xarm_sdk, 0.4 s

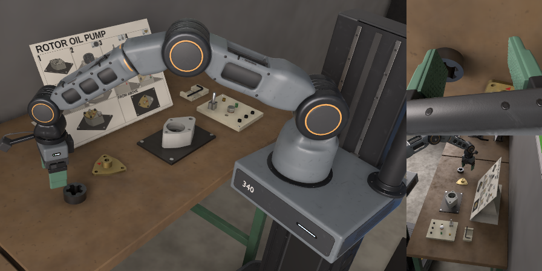R 495 -400 50, 1 0 -100, -22 -98 0, 74. Base. Camera 832 404 737, -61 -58 -55, -74 67 11
arm.set_servo_cartesian([495.2, -399.9, 50.4, -179.8, -0.4, -12.7])
arm.set_gripper_position(669)
base.move(0.0, 0.0, 0.0)

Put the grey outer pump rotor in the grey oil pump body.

arm.set_servo_cartesian([485.8, -398.3, 77.7, -179.9, -0.4, -12.7])
